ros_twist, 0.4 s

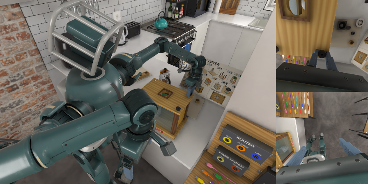R 357 -207 439, 0 0 -100, 0 -100 0, 110. L 396 372 256, 0 -1 -100, 29 96 -1, 25. Base. Camera 470 -428 899, -36 67 -65, 89 46 0

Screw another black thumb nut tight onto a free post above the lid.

right_twist: {linear: {x: 0.000, y: 0.000, z: 0.000}, angular: {x: 0.00, y: 0.00, z: 0.00}}
right_gripper: {position: 0.110}
left_twist: {linear: {x: 0.000, y: 0.000, z: 0.000}, angular: {x: 0.01, y: -0.02, z: -2.02}}
left_gripper: {position: 0.017}
cmd_vel: {linear: {x: 0.000, y: 0.000}, angular: {z: 0.000}}
